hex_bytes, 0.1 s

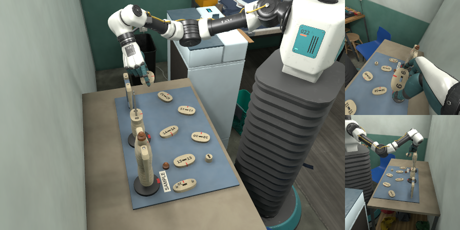R -99 638 911, 34 94 4, 14 -1 -99, 52, tips 15 1 125, 15 92 126, 6 45 63, -10 43 56, -22 42 51. Base. Camera 979, 0 68 73, 100 0 0

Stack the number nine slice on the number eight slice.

7F98048008008008009D78008008008008008008008008008008008008008008007F872785B
